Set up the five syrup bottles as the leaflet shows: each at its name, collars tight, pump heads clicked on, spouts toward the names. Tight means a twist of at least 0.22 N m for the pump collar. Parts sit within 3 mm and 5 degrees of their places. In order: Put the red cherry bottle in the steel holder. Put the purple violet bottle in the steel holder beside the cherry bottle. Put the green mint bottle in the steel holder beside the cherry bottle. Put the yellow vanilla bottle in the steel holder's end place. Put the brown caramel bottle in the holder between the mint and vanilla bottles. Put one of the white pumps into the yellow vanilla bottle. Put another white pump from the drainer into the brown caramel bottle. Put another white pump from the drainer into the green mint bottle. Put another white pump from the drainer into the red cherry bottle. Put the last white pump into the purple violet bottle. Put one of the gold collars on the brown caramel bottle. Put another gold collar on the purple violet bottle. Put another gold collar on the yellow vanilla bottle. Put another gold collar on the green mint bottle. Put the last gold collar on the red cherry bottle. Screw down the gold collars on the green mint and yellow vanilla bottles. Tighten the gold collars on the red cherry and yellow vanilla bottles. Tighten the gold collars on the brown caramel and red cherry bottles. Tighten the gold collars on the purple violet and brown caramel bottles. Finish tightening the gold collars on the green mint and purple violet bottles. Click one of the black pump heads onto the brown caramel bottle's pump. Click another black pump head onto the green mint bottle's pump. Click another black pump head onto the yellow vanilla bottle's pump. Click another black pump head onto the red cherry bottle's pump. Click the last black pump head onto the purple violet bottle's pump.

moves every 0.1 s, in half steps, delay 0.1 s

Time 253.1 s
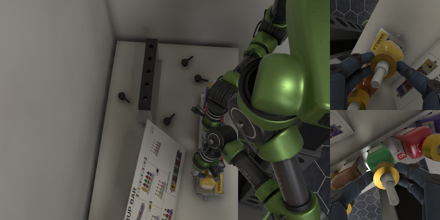C565 R538837387507599514547484587032t500475645i512523646m488524646e595783462 L534838344520597491409515462032t500525645i512475647m488476647e587760287

Rt500504499i500497499m500497499 Lt500498500i500503500m500502500
Rt500499500i500499500m500499500 Lt500499500i500501500m500500499
R500500500500482500500t500498500i500501500m500501500 L500500498500474500500t500501500i500499500m500499500
R502500500500450500500t500497500i500503500m500502500 L500500498500432500500t500503500i500497500m500497500
R504500500500418500500t500497500i500503500m500503500 L500500496500390500500t500504500i500497500m500497500
R504500500500398498500t500498500 L500500496500368500500t500503500
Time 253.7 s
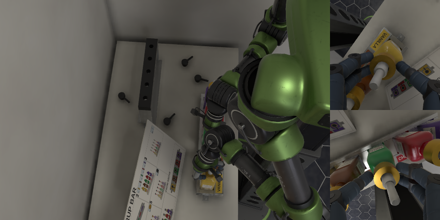C565 R538837387504599516527484595038t500472645i512527647m488527647e595783462 L534838343522597498425516436038t500528645i512473647m488473647e592762294

R504500502498388498500 L502498496500360500500t500501500
R504500502498380498500 L502498498500360500500
R506500502498374500500i500501500 L504498498498360500500m500499500
R504500502500368500500i500502500 L504500498498362498500t500501500
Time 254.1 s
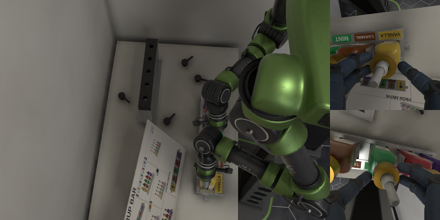C565 R539838387493599515461484591040t500471645i512527647m488528647e594783458 L535838343516598515495516401040t500529645i512472647m488472646e601765313

R504500502500364500500m500501500 L504500498498386498500m500499500
R502500504500362498500t500499500 L502500498500430498500
R502498502500386498500 L502500500500470500500
R502498502500428498500 L500500500500492500500
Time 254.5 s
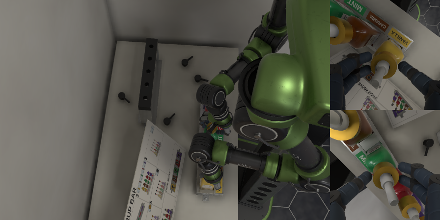C565 R539838388485599505409484538042t500470645i512529647m488529647e590784454 L535838343507598521544516412041t500530645i512472647m488472646e605766325

hold
hold
hold
hold
